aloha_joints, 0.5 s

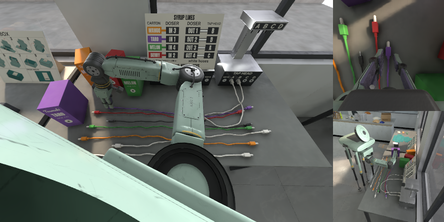R joints -9 87 -82 107 89 -86 3, 436 473 53, -7 20 -98, 93 38 1, 25. Torso joints 614. Base. Head 24 57. Camera 220 29 550, 50 22 -84, 41 -91 0
[-0.150, 1.525, -1.431, 1.872, 1.550, -1.506, 0.058, 0.21, 0.614, 0.000, 0.000, 0.000, 0.419, 0.993]

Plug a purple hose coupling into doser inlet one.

[-0.144, 1.490, -1.466, 1.880, 1.506, -1.483, 0.057, 0.21, 0.614, 0.000, 0.000, 0.000, 0.421, 0.991]
